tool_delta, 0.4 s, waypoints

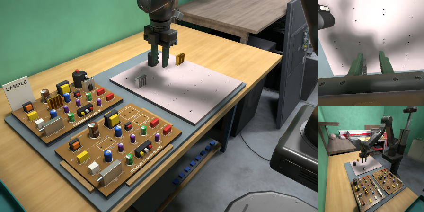R 9 422 818, 0 100 -1, 76 -1 -65, 34. Camera 1291, 1 60 80, 100 -1 0

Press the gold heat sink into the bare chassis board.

R662469513500501500500
